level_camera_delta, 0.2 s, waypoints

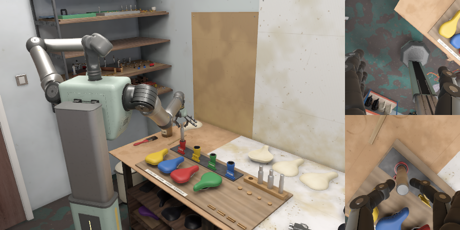R 26 850 1960, 5 99 16, 100 -4 -8, 25, tips 0 -23 145, 23 100 131, 0 21 147, -23 99 132. L -517 522 1824, 0 100 0, 96 0 -29, 126, tips 0 76 145, 23 -74 147, 0 -74 147, -23 -74 147. Base. Camera 1059, -2 36 93, 100 5 0

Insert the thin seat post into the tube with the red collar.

R500489499500500500499t500500500i500502498m500500500r500504496 L500500500500500500500 B500500500
